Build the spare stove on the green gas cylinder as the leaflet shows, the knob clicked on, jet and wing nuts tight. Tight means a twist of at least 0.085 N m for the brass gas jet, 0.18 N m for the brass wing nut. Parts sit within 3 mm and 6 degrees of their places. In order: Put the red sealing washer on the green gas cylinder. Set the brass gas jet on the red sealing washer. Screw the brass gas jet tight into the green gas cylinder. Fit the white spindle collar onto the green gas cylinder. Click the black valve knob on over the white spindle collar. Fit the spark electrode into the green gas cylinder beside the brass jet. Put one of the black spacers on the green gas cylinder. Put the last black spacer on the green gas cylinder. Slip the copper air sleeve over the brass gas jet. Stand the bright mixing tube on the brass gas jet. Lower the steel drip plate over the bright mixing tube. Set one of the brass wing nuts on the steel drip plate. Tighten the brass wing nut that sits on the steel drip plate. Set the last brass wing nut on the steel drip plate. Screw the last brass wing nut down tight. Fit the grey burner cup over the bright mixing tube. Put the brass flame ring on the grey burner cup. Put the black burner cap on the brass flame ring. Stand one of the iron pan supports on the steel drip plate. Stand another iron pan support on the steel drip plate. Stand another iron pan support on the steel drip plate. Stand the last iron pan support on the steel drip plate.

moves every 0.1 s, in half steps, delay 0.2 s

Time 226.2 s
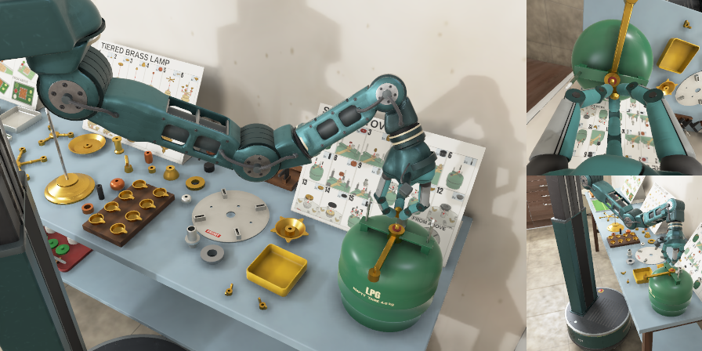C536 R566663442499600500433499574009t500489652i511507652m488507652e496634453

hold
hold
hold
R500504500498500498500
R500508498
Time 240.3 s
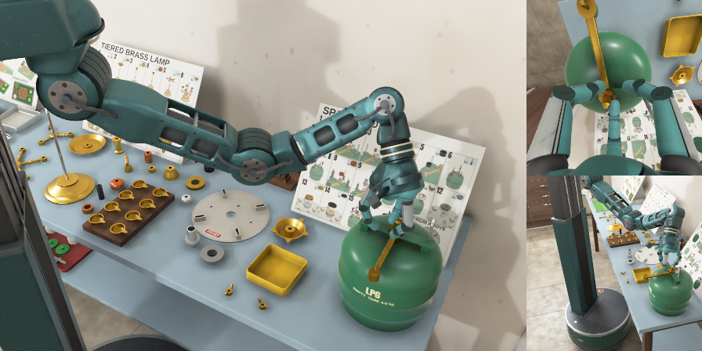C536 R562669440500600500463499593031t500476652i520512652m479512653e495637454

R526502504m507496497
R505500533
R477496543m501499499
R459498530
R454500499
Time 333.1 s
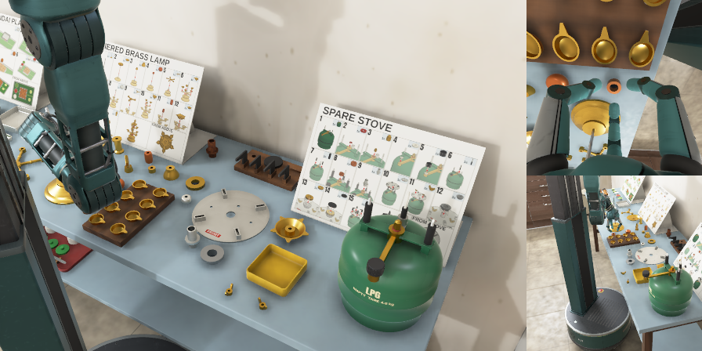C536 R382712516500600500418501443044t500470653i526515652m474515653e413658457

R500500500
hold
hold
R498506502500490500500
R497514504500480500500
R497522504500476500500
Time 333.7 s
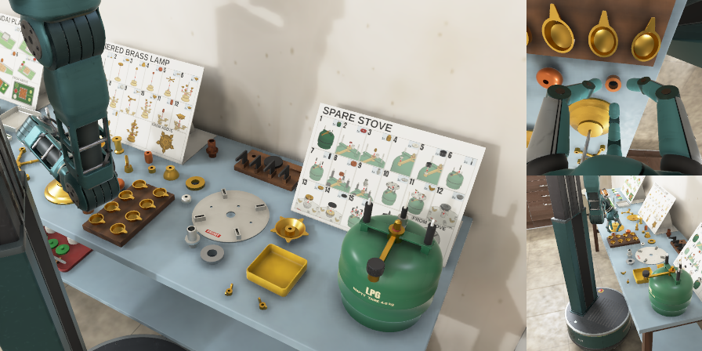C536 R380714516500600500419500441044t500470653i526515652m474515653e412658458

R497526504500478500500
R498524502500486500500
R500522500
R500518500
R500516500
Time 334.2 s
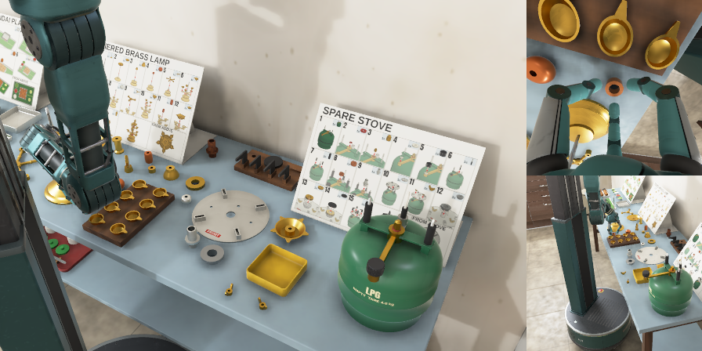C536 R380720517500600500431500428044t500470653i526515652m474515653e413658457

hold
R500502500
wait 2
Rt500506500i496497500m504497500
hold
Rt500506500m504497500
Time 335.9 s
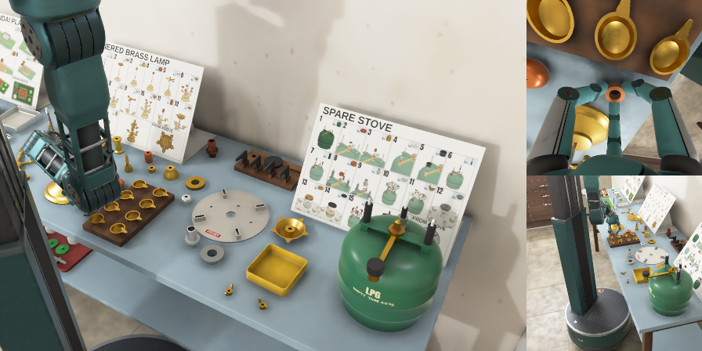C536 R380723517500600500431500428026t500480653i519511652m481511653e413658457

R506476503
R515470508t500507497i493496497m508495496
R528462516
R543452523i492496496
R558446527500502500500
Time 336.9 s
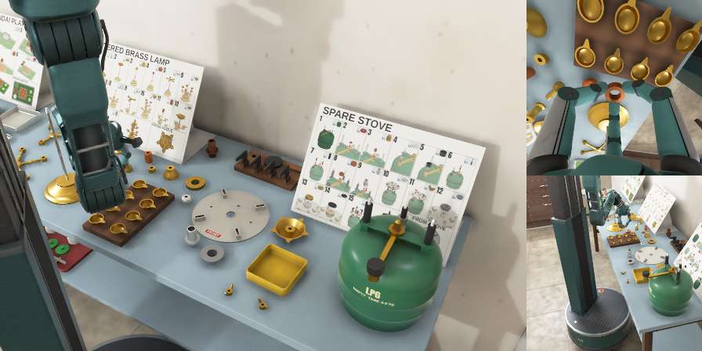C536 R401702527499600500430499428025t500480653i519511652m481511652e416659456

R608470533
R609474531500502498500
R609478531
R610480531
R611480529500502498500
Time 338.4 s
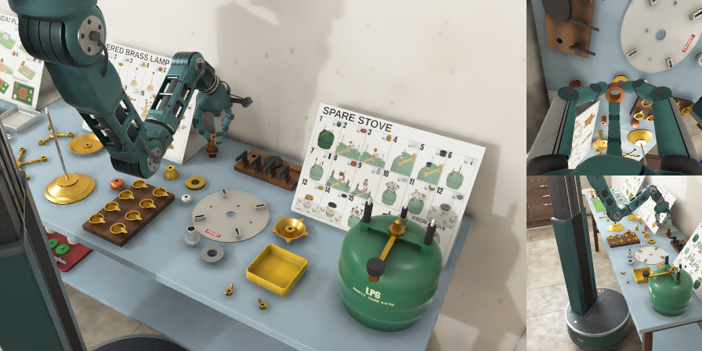C536 R468686547500600500428500430025t500480653i519511652m481511652e431653478

B500500499
B497500491
B493500477
B488500464
B484501453
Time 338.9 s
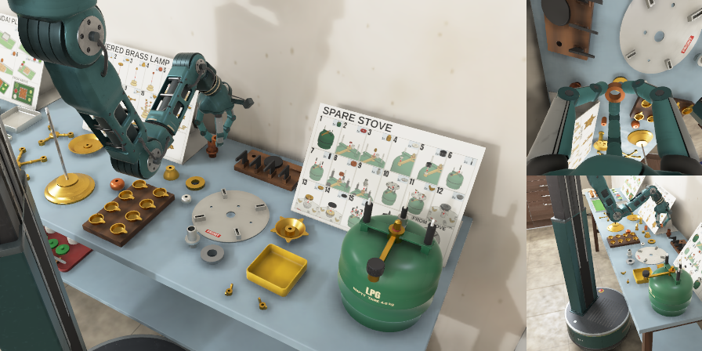C536 R470686545500600500426500432025t500480653i519511652m481511652e431653478

R498498498 B481501444
R500498498 B480501441
B480501438
B481501439
B482501444
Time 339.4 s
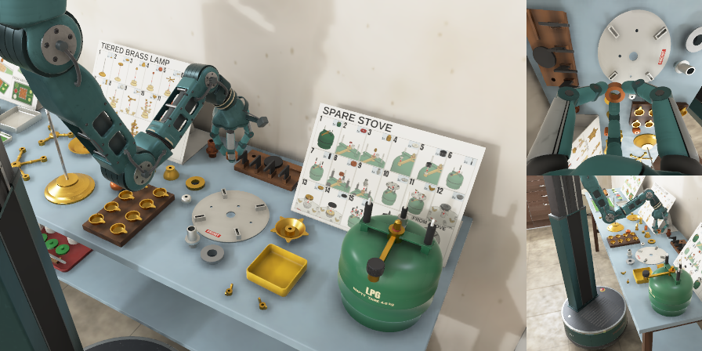C536 R480686525500600500413500450025t500480653i519511652m481511652e429653468

B485500454
B489500466
R500500502 B494500479
B499500489
R501502504 B504500486
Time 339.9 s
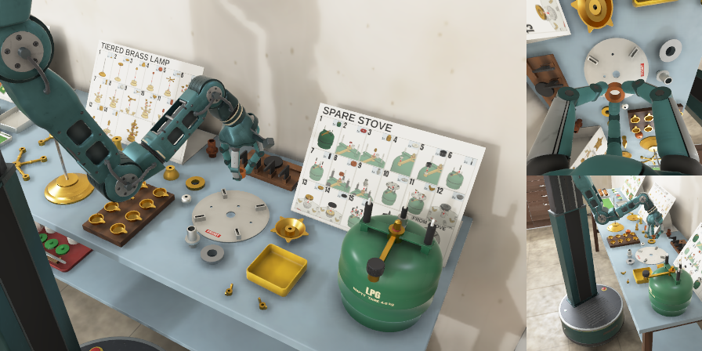C536 R485686507500600500406500467025t500480653i519511652m481511652e424653460

R502500501 B508500471
R503500497 B511499453
B514499440
B517499432
R501500497 B518498427
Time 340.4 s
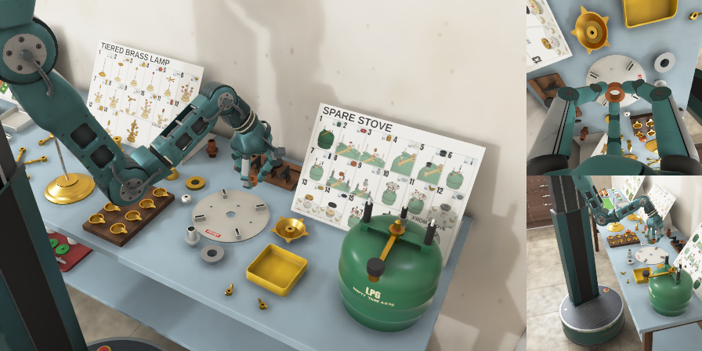C536 R495686497500600500403500476025t500480653i519511652m481511652e428653457

B518498424
B517498429
B516499438
B513499451
R498498501 B509499465
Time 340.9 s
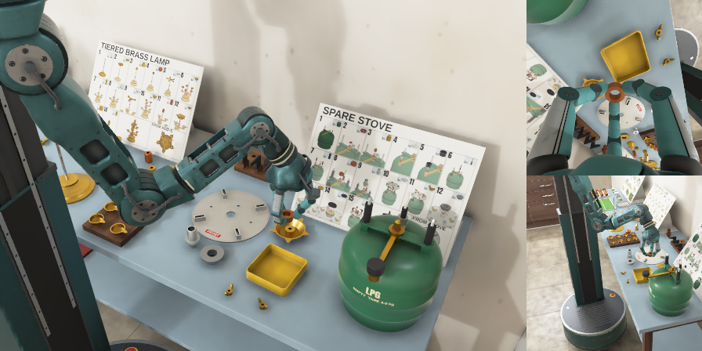C536 R514686465500600500400500501025t500480653i519511652m481511652e439653443

B505499482
R498498504
R497498505
hold
R500500500
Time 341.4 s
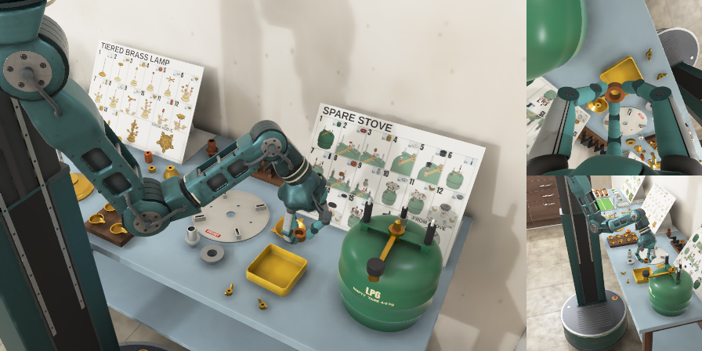C536 R519686453500600500400500510025t500480653i519511652m481511652e443653436

hold
hold
hold
hold
B500500500 E503500
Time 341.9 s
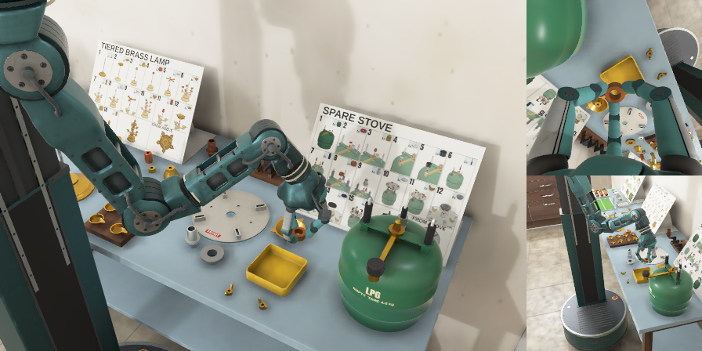C536 R519686453500600500400500509025t500480653i519511652m481511652e443653436

E519500
E546500
E579500
Ri493496497m508494496 E609500
E633500
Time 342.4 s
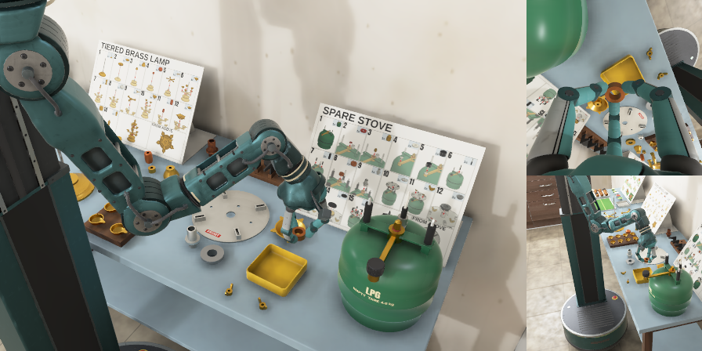C536 R519686453500600500400500509025t500480653i519511652m481511652e443653436

E647500
E652500
E646500
E629500
E604500
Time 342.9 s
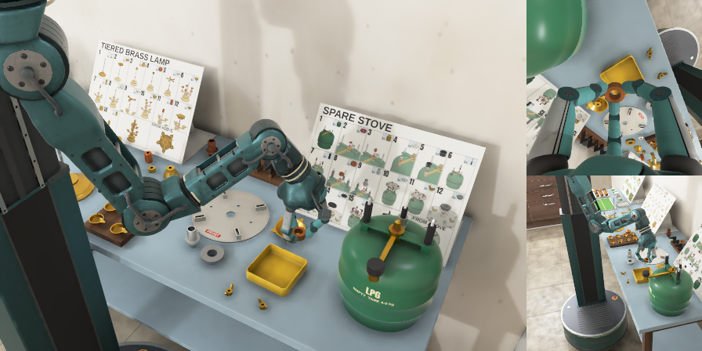C536 R519686453500600500400500509025t500480653i519511652m481511652e443653436

E571500
hold
hold
hold
hold
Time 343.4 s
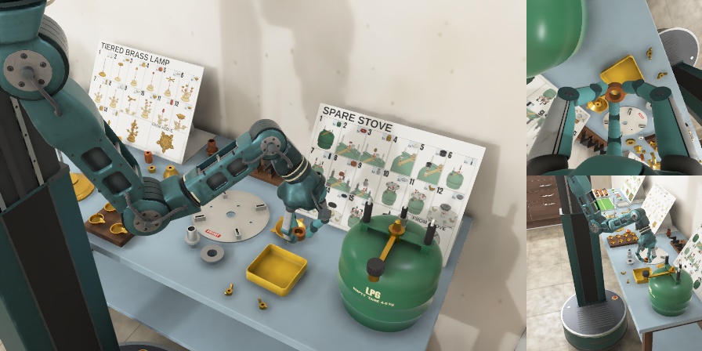C536 R519686453500600500400500509025t500480653i519511652m481511652e443653436

hold
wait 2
R505480496500502500500
R513460492500506500500
R525446486500508500500
R535438481500506500500
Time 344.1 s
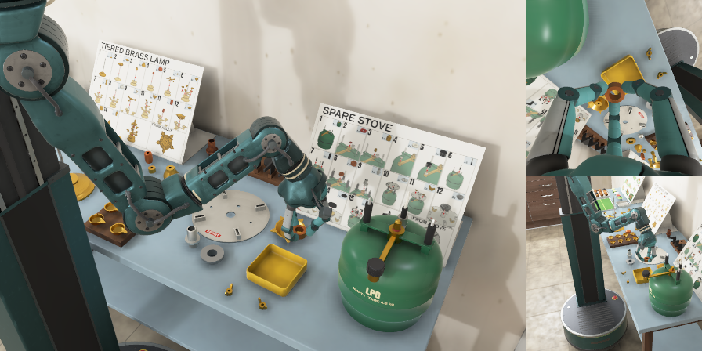C536 R520683453500600500401500510025t500480653i519511652m481511652e444653436

R550428474500506500500
R561422469499506502500
R571422469499506502500
R577428471500504500500
R585436474t500508496i493497497m508494496
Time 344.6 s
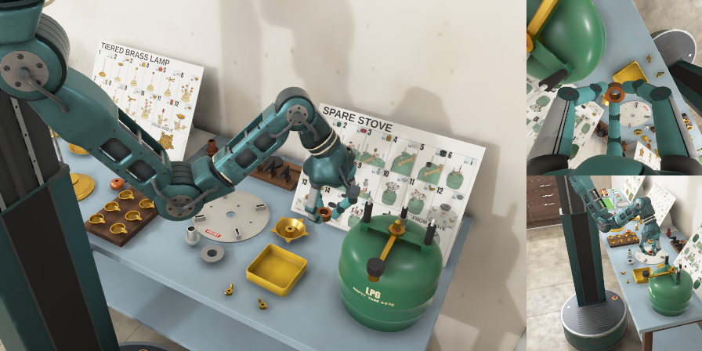C536 R533664446500600500401500517025t500480653i519511652m481511652e460645437

R591450479i493497497m508494496
R591476489500498497500i493497497m508494496
R584504498
R568526504500498497500
R551538504
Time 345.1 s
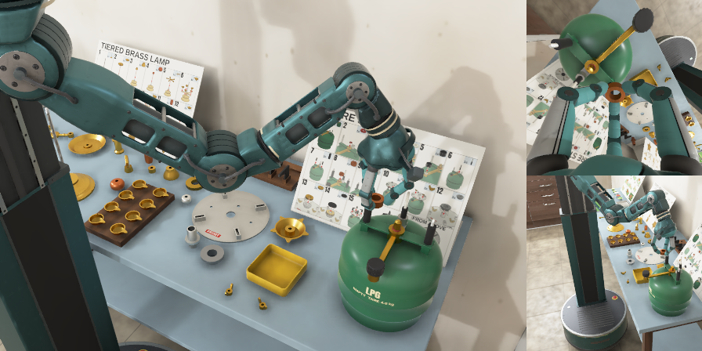C536 R556652441499600500401499517025t500481652i519511652m481511652e480627436

R532540503501498498500
R519536501
R509522501
hold
hold
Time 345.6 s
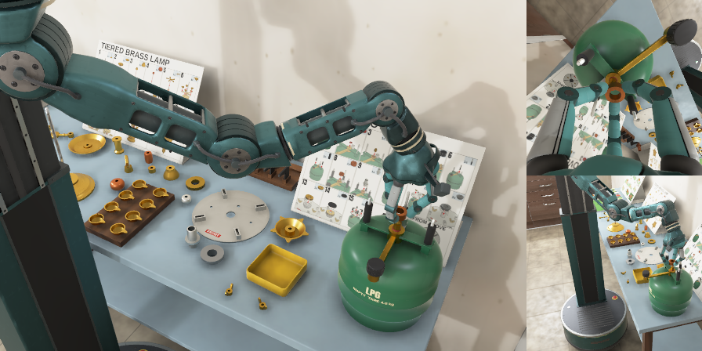C536 R567661442499600500401499516025t500481652i519511652m481511652e486619436

hold
Rt500507497i492497497m508494496
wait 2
R501504498
R503508500
R503512500
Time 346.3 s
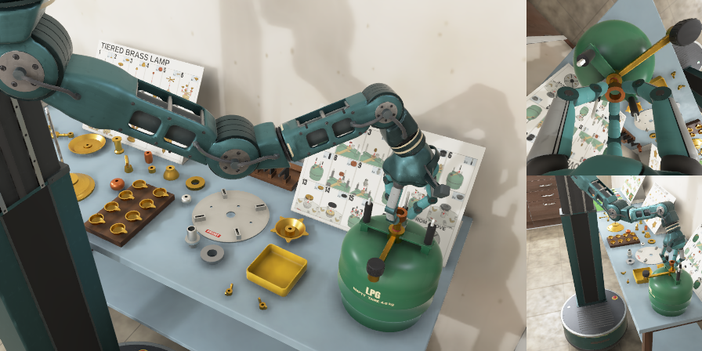C536 R567662442500600500401500516025t500481652i519511652m481511652e486620436

R503516500
R500516500
R500512500
hold
hold
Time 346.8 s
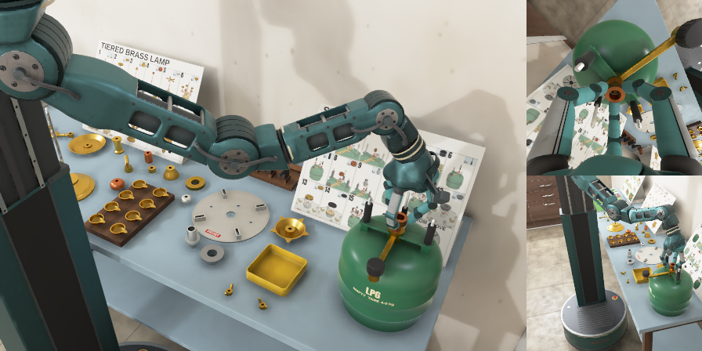C536 R568665442500600500401500516025t500481652i519511652m481511652e486620436

hold
R498510499
R498518499i492497497
R500518500i492497497
R500512500i492497497
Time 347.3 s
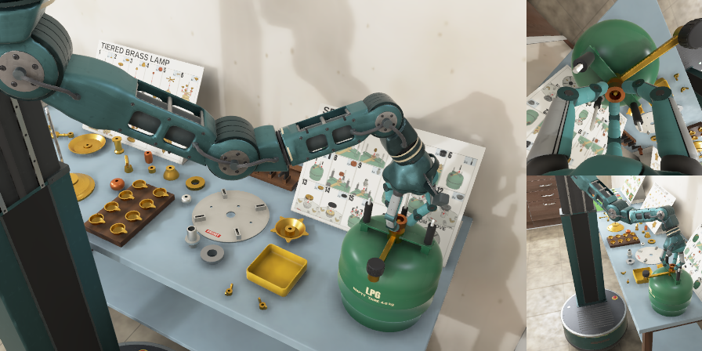C536 R568667442500600500401500516025t500481652i519511652m481511652e486620436

R500506500i492497497
Ri492497497
Ri492497497m508495497
Ri492497497
Ri492497497
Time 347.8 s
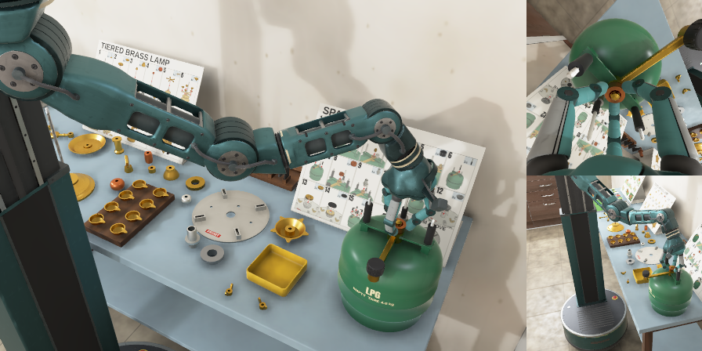C536 R568669442500600500401500516025t500481652i519511652m482511652e485621436

Ri492497497
Ri492497497
Ri492497497
R500504503i492497497
Ri492497497
R498504503i492497497
R496504502i492497497
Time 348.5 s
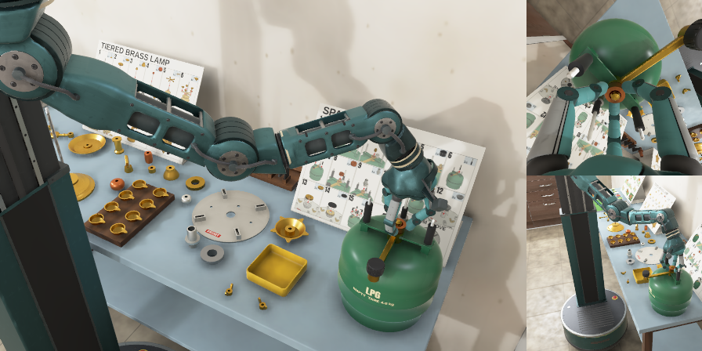C536 R568669442500600500401500516025t500481652i519511652m482511652e485621436

R496504499i492497497
Ri492497497
R499500494i492497497
R502500494i492497497
R503500495i492497497
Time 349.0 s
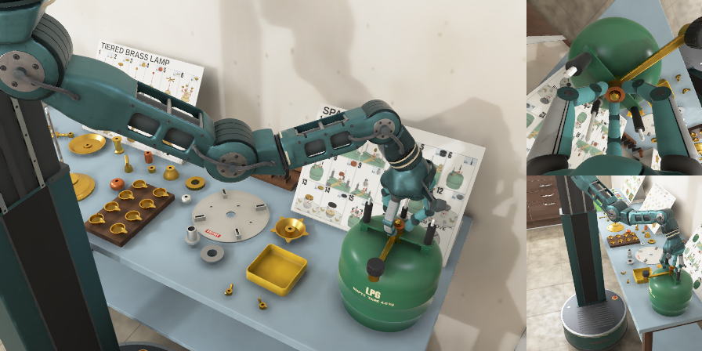C536 R567670442500600500401500516025t500480652i519511652m481511652e485621436

R504500498i492497497
R506500499i492497497
R504500501500500500500i492497497m509495496
R503500502i492497497
R500500503t500506498i492497497
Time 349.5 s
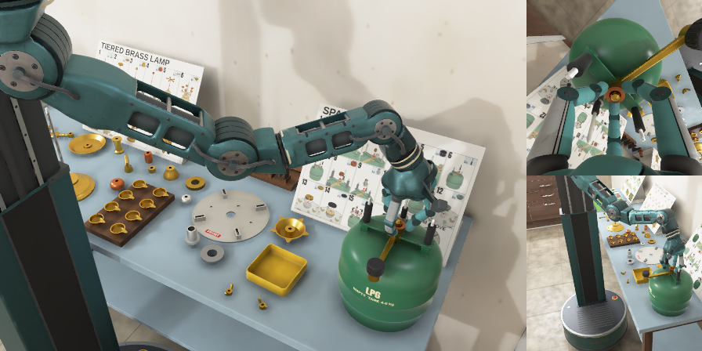C536 R568670442500600500401500516025t500481652i519511652m481511652e486620436

R499500502i492497497
Ri492497497
R500500497i492497497
Ri492497497
Rt500507497i492497497
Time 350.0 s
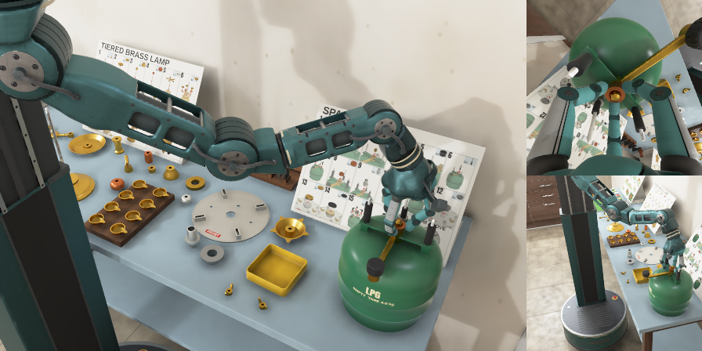C536 R568670442500600500401500516025t500480652i519511652m481511652e485621436

Ri492497497
Ri492497497
Ri492497497
Ri492497497
Rt500505498i494498498m507496497
Rt500502499i498499499m502499499
Rt500499500i501500500m499500500
Rt500499500i501501500m499501500
Rt500498500i502501500m499501500
Rt500498500i502501500m498501500
Rt500494500i504502500m496502500
Ri502501500
Rm498501500
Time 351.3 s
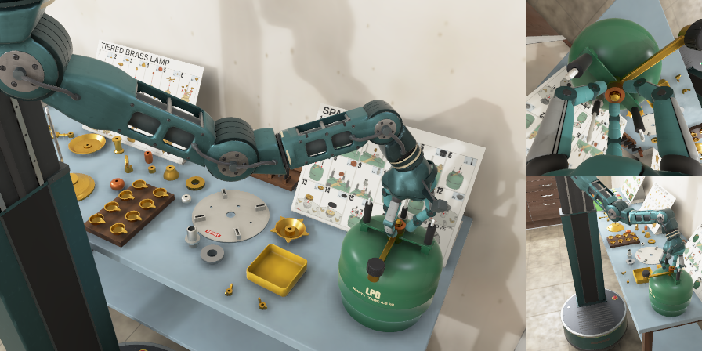C536 R568670442500600500401500516031t500477653i521512652m479512653e485621436

hold
R500498500
R500490500i501500500
R500478500
R500472500
R500470500
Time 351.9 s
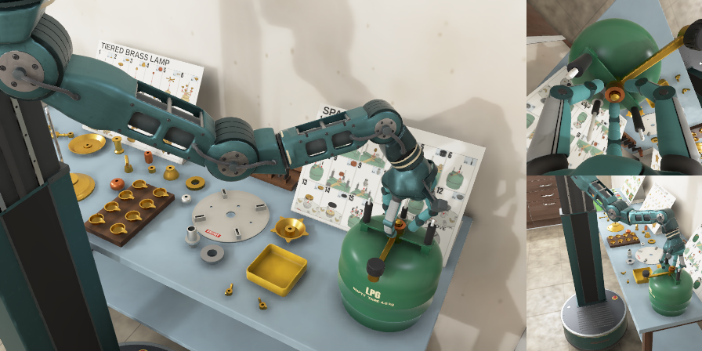C536 R568669442500600500401500516038t500473653i523513652m476514653e485621436

R500480500
hold
hold
hold
R495480504500502500500t500502499i498499499m503498499
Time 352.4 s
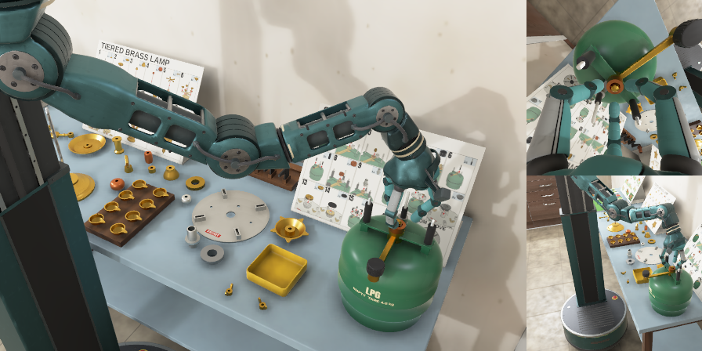C536 R568664442500600500401500516038t500473653i524514652m476514653e486619436

R486458510500506500500t500506498i493496497m508495497
R467448519500508500500t500502499i498499499m503498499
R445450530499510502500t500505498i493496497m507496497
R421462539499510502500t500498502i502501502m497502502
R403480544499508502500
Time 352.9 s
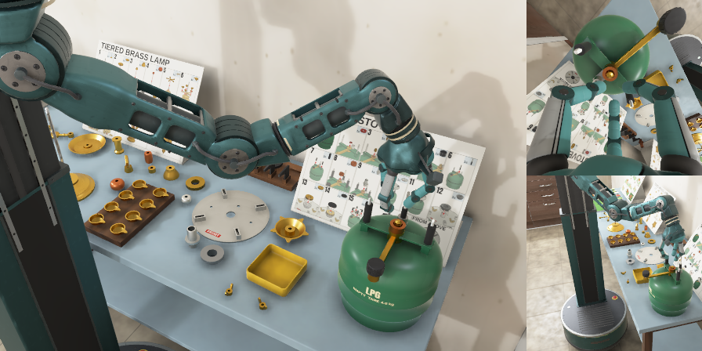C536 R563655444500600500402500520029t500476651i520511651m481511651e485621437

R391500543
R389516539500502503500t500499500i502501501
R390530537500502503500
R391540536
R394548533
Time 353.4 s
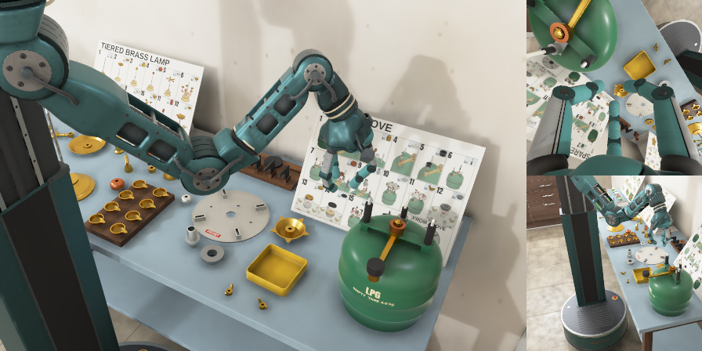C536 R535653456501600500403501525033t500475653i521512652m478512653e471635444

R396554529
R399560529499498502500
R400562530
R403564530500498503500
R406566529500498503500
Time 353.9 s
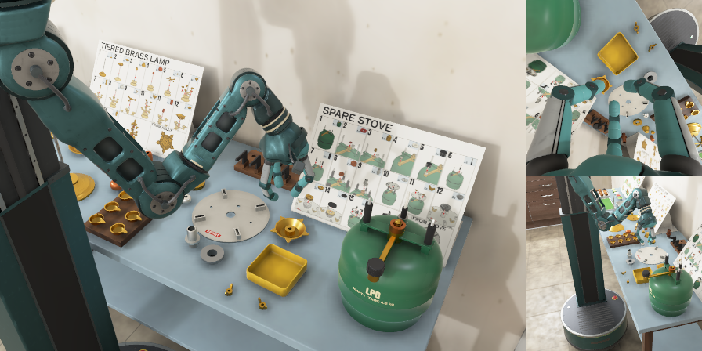C536 R507667464501600500403501525033t500475652i522512652m478512653e448650444

R408570530
R409570531500498500500
R411570532
R414570532
R419566531
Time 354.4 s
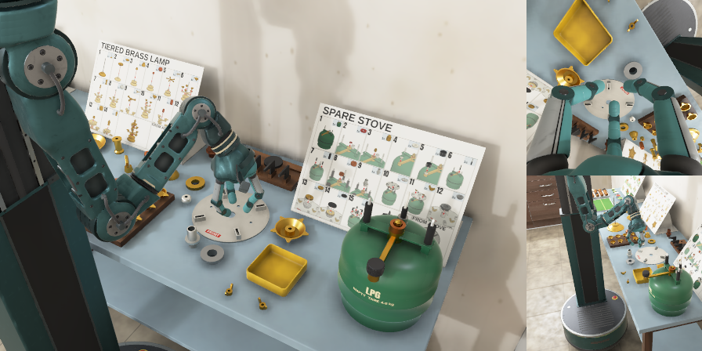C536 R481686473501600499403501523033t500475652i522512653m478513653e425658436

R425562530
R436552528
R447544523
R459534520
R470524515502502501500
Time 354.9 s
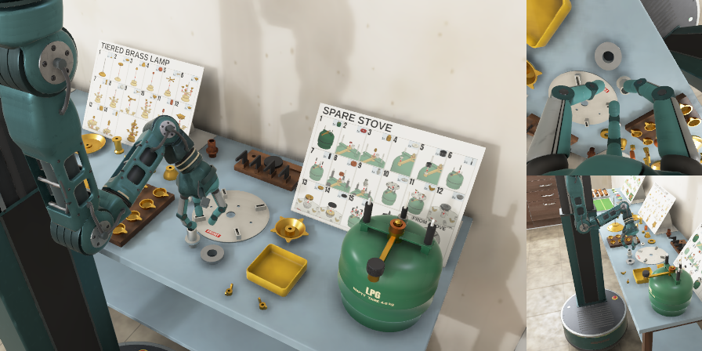C536 R461702481501600499403501523033t500475652i522512653m478513653e415659428

R483512507
hold
hold
hold
hold
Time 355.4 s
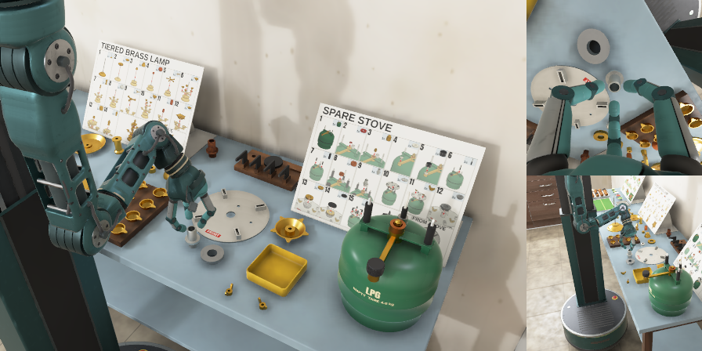C536 R455707484500600500403500524033t500475652i522512653m478513653e415659427

R499508502
R499516502499500502500
R499524502
R499530502
R498532499
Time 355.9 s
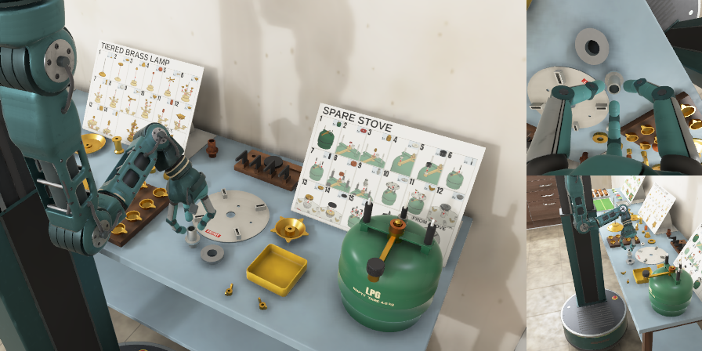C536 R455709484500600500403500524033t500475652i522512653m478513653e415659427

R498526499
R500516500
hold
hold
hold
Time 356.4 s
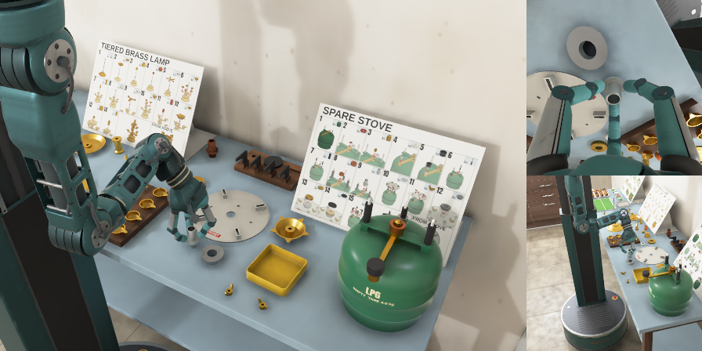C536 R455715484500600499403500524033t500475652i522512653m478513653e415659427

Rt500505500i496497500m505497500
hold
Rt500505500i495497500m505497500
Rt500505500i495497500m505497500
Rt500505500i495497500m505497500
Rt500503500i495497500m501499499
Rt500502499i497498498m505497498
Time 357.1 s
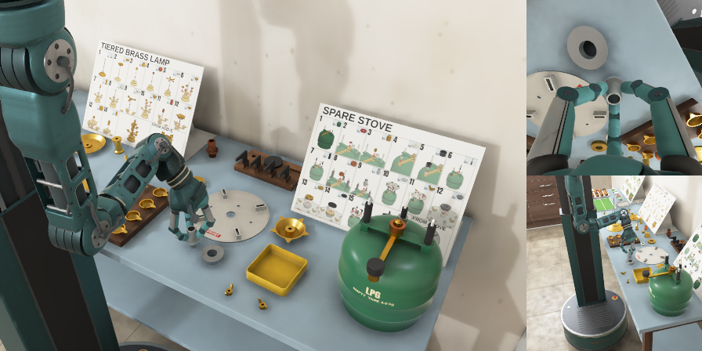C536 R455715484500600500403500524022t500480653i517510653m483510653e415659427

Rt500506497i493496495m509495495
hold
hold
R500496500i493496497
R500488500
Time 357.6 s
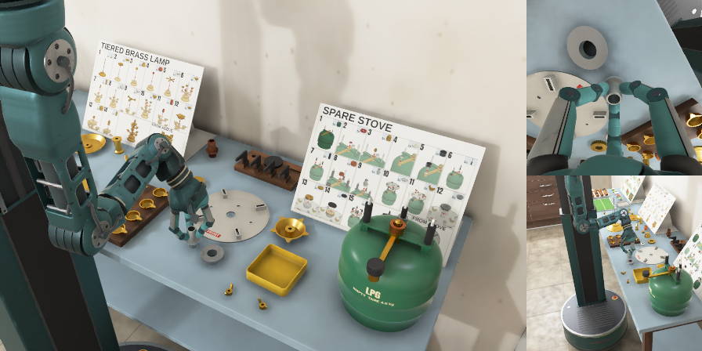C536 R455715484500600500403500524019t500482653i515509652m485509653e415659427

R503480500
R507476497
R519468494
R534458490500502500500t500506497i492495496m509495496
R548448485t500507497i491495496m510494495
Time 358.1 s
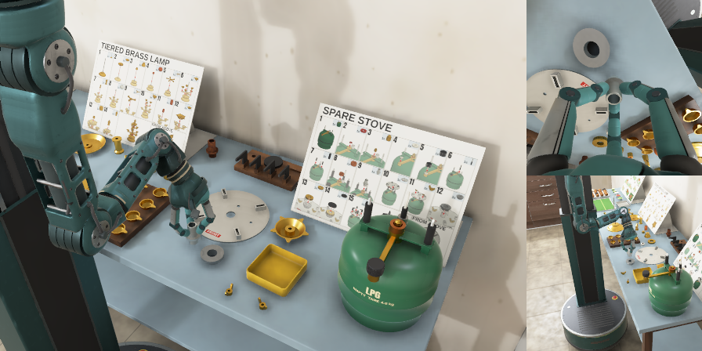C536 R456711484500600500403500524019t500482653i515509652m485509653e415659427

R561438479t500508496i490494495
R573430473
R578424469
R580422466t500507497
R581422465
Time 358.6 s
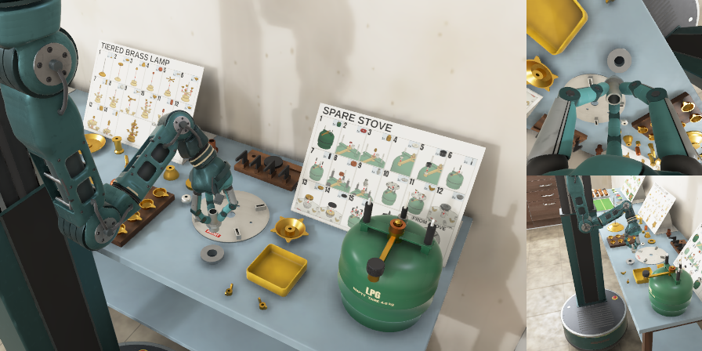C536 R472695478499600500403499525018t500482652i515509652m485509653e418659431

R583422463
R582424460498498499500
R582424460
R583426458
R584428457500498500500
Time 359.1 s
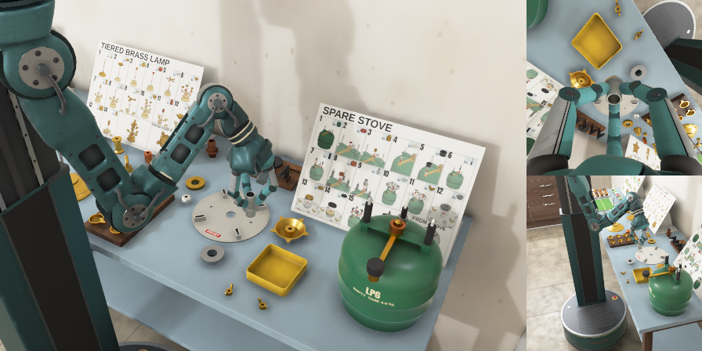C536 R495673468499600500403499524018t500482652i515509652m485509653e433656440

R586428458500496500500
R589432458
R590436456500498497500
R593440458500498497500
R597446460
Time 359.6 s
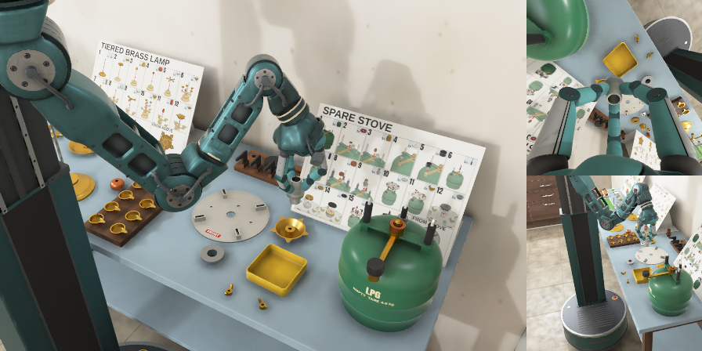C536 R519654456499600500402499522018t500482652i515509652m485509653e457646444

R601456461
R607470463
R608486469
R601506478
R586522485501502498500
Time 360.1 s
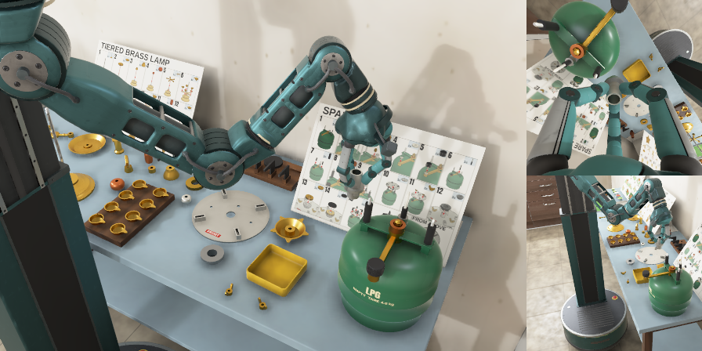C536 R547643445499600499402499521018t500482652i515509652m485509653e478629440

R567536491501504498500
R548540495
R531540498501504496500
R516530499
R504514501
